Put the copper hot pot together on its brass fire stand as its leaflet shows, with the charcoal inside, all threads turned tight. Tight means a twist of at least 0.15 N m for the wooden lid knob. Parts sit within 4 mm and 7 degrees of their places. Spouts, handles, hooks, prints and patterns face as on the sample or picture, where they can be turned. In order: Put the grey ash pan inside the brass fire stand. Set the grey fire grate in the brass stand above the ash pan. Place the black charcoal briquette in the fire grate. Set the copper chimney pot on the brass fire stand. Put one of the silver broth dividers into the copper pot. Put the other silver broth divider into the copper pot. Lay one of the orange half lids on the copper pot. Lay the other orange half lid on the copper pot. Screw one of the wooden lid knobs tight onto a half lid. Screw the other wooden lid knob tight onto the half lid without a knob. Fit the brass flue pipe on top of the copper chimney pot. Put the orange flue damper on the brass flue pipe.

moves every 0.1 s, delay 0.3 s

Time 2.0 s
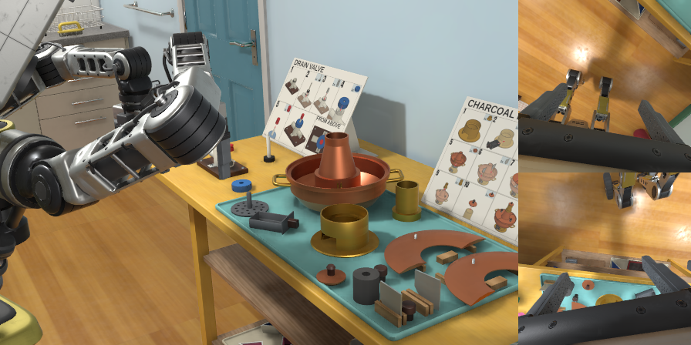C521 R469608539500600500423500564110e474565468 L435621586500600500577500436110e379573631

hold
B503500498
B511500492
B522500484
B533499476
B542499470
B550498464
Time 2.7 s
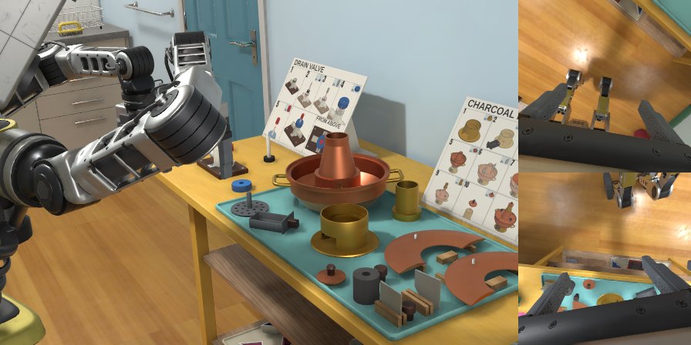C521 R471608539500600500424500566110e475565468 L437621587500600500576500434110e381573632

L501500500 B557498459
B562498455
R501500499 B565497453
R500500499 B566497452
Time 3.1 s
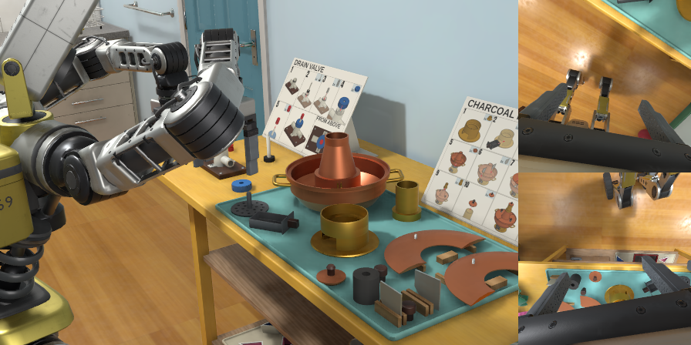C521 R485608544500600500431500573110e481565472 L456621594500600500569500427110e402573644

B565497452
B562497454
B558497457
B553498461
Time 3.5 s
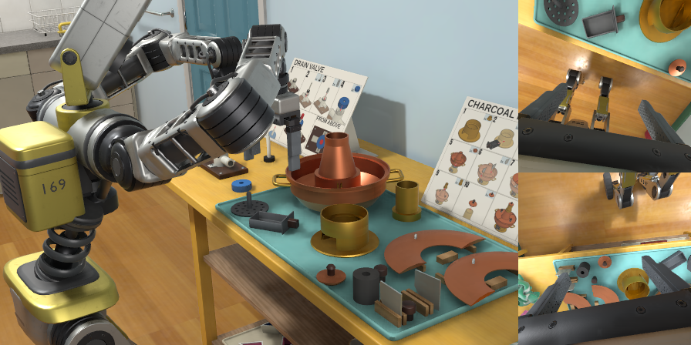C521 R505608547500600500443500582110e491565477 L484621601500600500557500418110e437573658

B546499467
L499500500 B537499473
B526499480
B516500488
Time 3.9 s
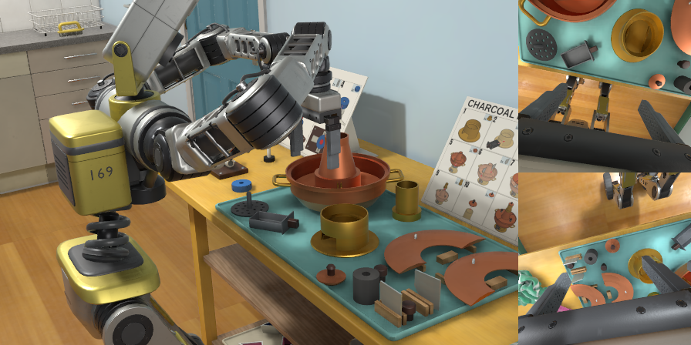C521 R524608548500600500453500589110e500565480 L510621604500600500547500412110e472573667

R499500500
hold
hold
L500500500
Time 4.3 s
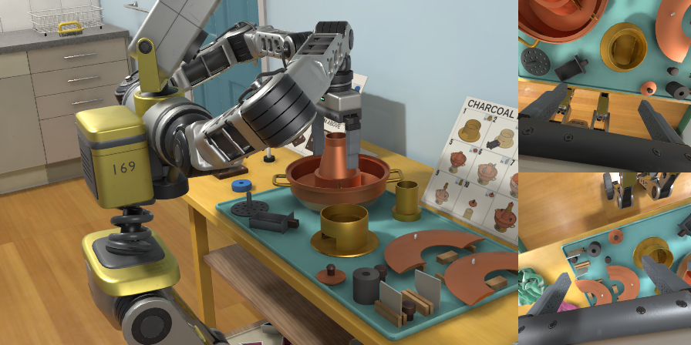C521 R531608547500600500458500591110e505565481 L520622604500600500542500409110e489573669

hold
hold
hold
L497499507500499500500
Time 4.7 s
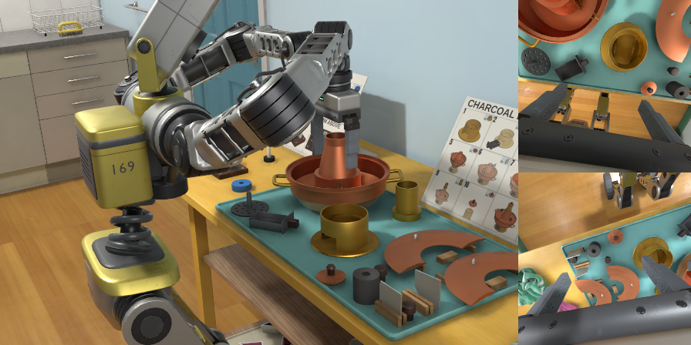C521 R531608547500600500458500591110e505565481 L519622604500600500542500409110e488573669

L493499516
L488498528500498500500
L483497539500496500500
L481497545500496500500
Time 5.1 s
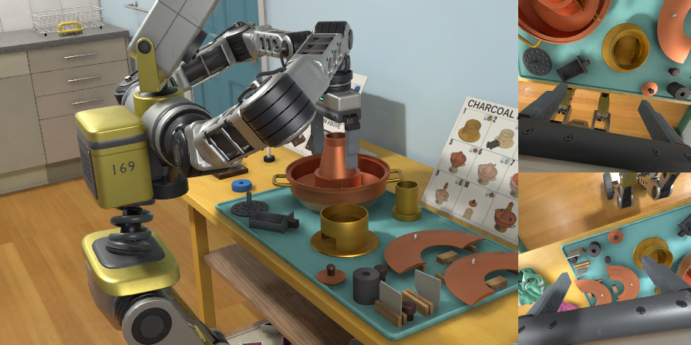C521 R531608547500600500458500591110e505565481 L519621607500600500543500410110e488573670

L480497547500496500500
L479497548500496501500
L479497548500496501500e462504536
L480498547501495500500e460504532
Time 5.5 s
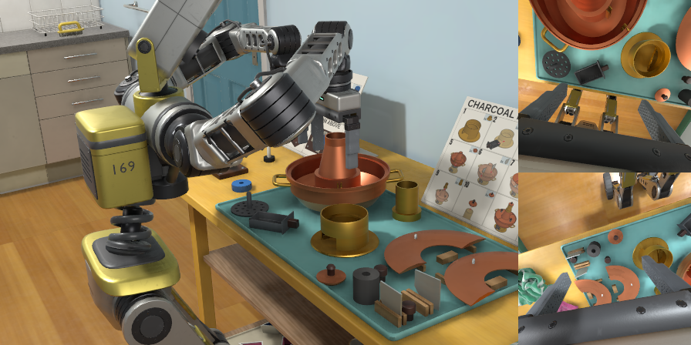C521 R531608547500600500458500591110e505565481 L511620624501600500547500412110e479574685

L480499547501495500500e458507529
L480500547500496501500e456510526
L480500548500496501500
L479500548500496500500
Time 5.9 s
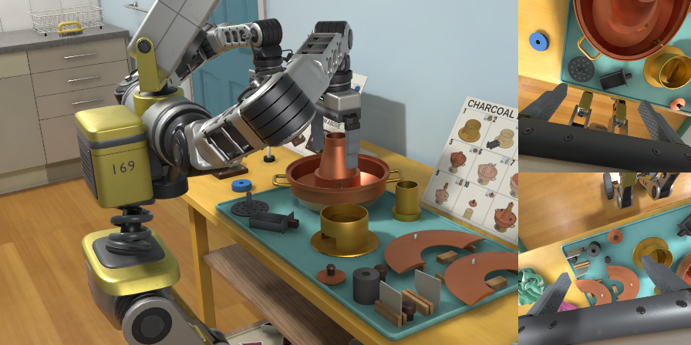C521 R531608547500600500458500591110e505565481 L501619644501600500553500415110e462577701

L479501547501496500500
L480502547501495501500
L480502548500496501500
L480502548500496500500
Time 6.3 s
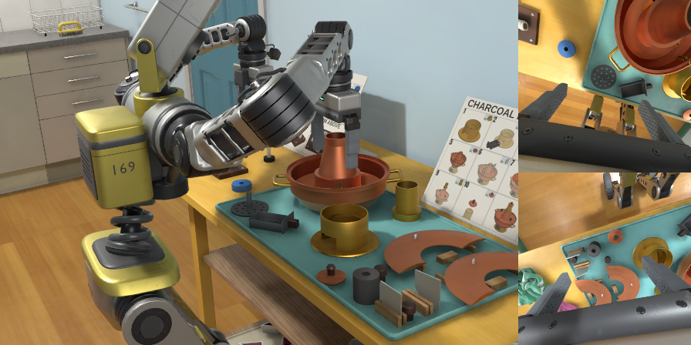C521 R531608547500600500458500591110e505565481 L492619665501600499558499419110e441582711

L480503547501495500500
L481503546501495500500
L482503542500496500500
L486503532
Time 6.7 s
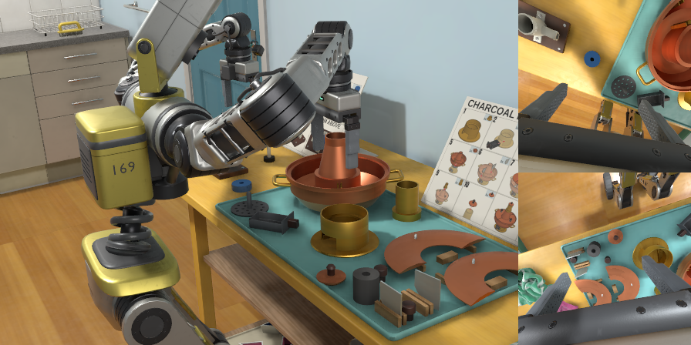C521 R531608547500600500458500591110e505565481 L482620686500600499564499423110e422589714

L492502520501498500500
L497500509
hold
L500500500
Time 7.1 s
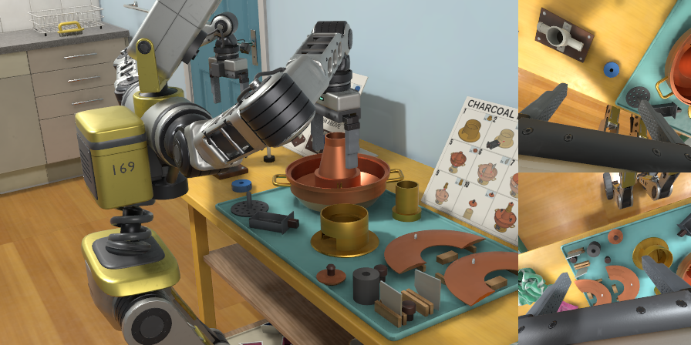C521 R531608547500600500458500591110e505565481 L475622702500600499567499426110e409593712

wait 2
R500500500500501500500 L500500500
R501501499501502500500
R503502498503505501500
R504504496504508501500e498510493
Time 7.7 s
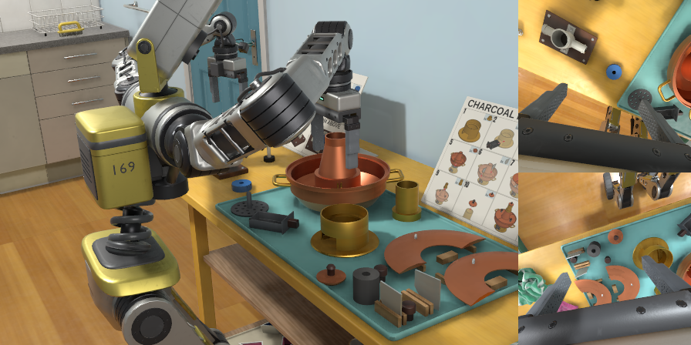C521 R531608547500600500458500591110e505565481 L474622703500600500568500427110e408593712

R505505495505510501500e496512492
R505506496507511502500e496517491
R507508496508513503500e497521490
R508510497509515504500e499524491
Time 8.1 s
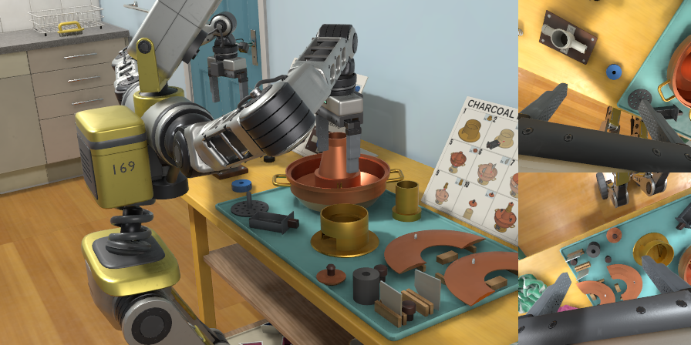C521 R532610546499600505467495594110e505568479 L474621703500600500568500427110e407593712

R508512499509516505500e501528492
R508514502510516506500e502532493
R508516506511516508500e504535495
R507518511511515509500e508536498
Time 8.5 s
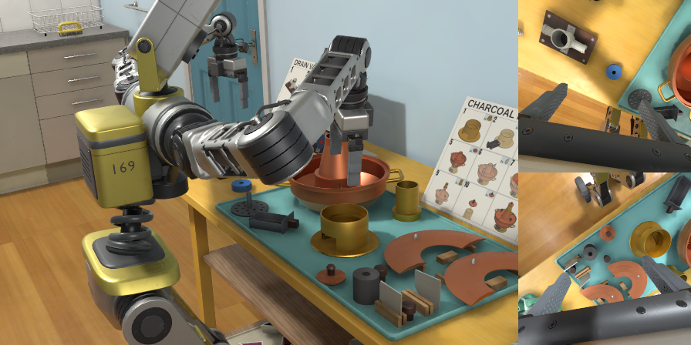C521 R535613545496598518488482598110e504577475 L474621703500600500568500427110e407593712

R506519516510514510500e511538503
R505519522509513512500e516539507
R504520529509512513500e519538513
R502518536508510512500e522535518
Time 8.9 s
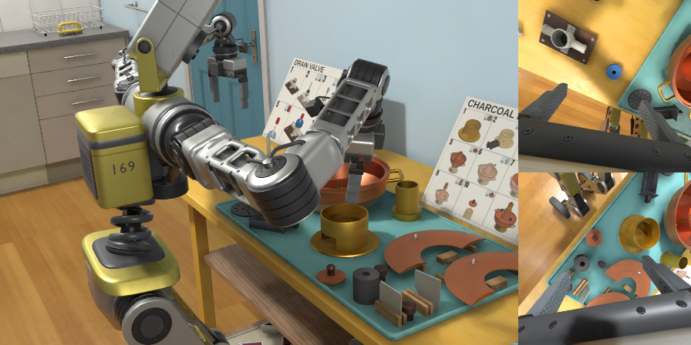C521 R538621549489593535514467593110e506592473 L474621703500600500568500427110e407593712

R499517541505507513500e526532523
R496514546503505512500e529527529
R492512550501503511500e530521533
R487510551499501510500e531515538
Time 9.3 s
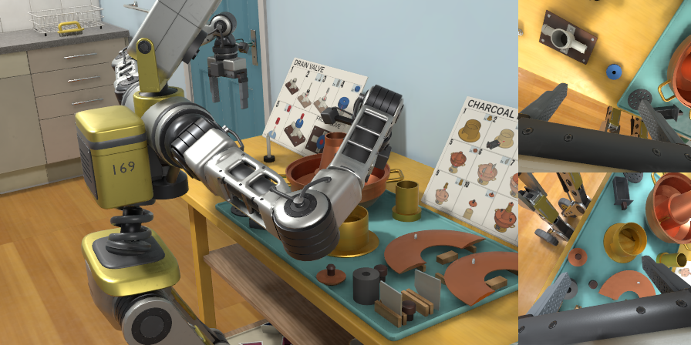C521 R539629562479585548536461585110e514609478 L474622703500600500568500427110e407593712

R484508551497500509500e531509541
R481507551495499506500e530502543
R478507548492498504500e528496544
R475507543490498501500e525490545
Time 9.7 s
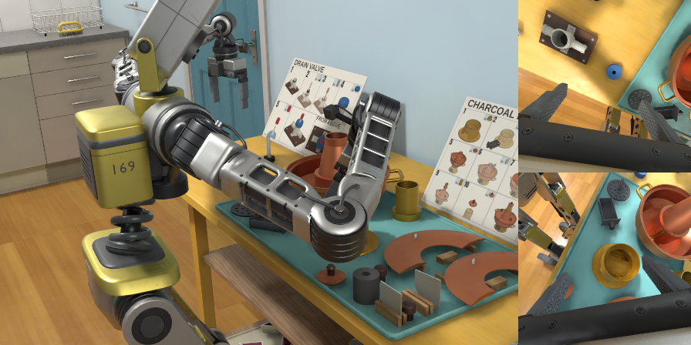C521 R534634584466581549545468584110e527619494 L474622703500600500568500427110e407593712

R476508538489498498500e522484545
R477509533489498496500e518480544
R478510528488499494500e514478543
R481512523488500492500e511475539
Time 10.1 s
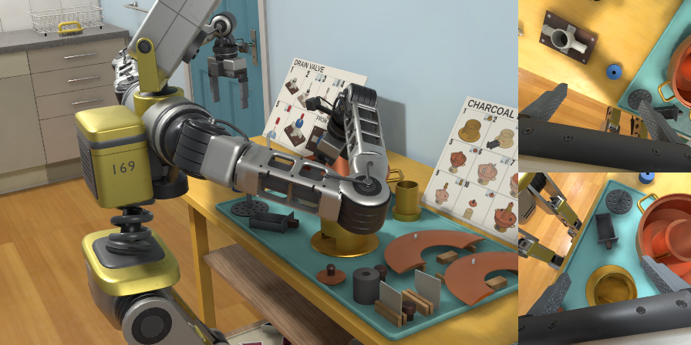C521 R524637604462585536544482588110e539617514 L474621703500600500568500427110e408593712

R485512518489501491500e507474536 Le500498499
R489512513490501490500e503476534
R493511509491501489500e501474530
R496511507492502489500e499476526
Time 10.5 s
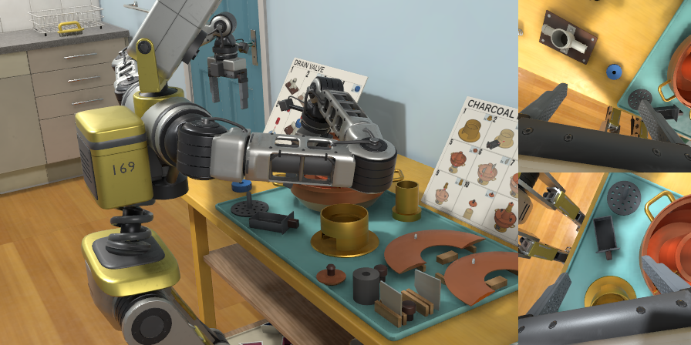C521 R515642616471594520541494591110e545607534 L474622703500600500568500427110e408593712

R499510505493502490500e497479524
R500508503494502491500e497483519
R501506502495502492500e497485515
R502505501496501494500e497488512
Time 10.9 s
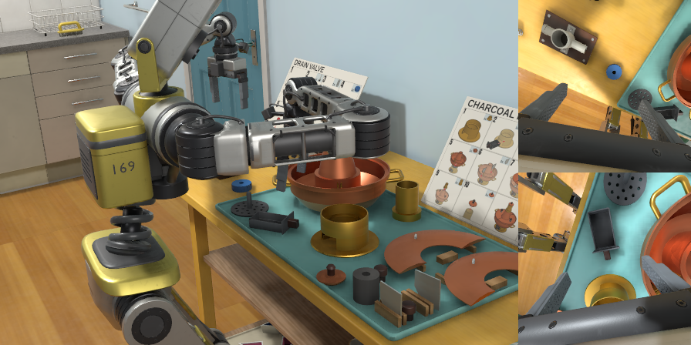C521 R512647620487599507543499590110e545597547 L474622703500600500568500427110e407593712

R502504500498501496500e497492509
R501501500499501497500
R500500500
hold
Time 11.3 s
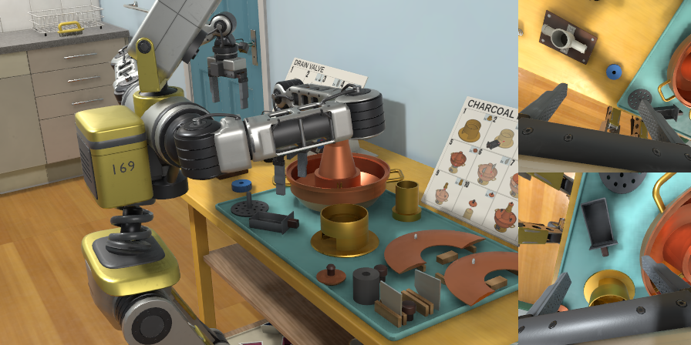C521 R512650620498600500545500589110e544590555 L474622703500600500568500427110e407592712

hold
hold
R500506500500500500460
R500515500500499500460
R499525500500499501460
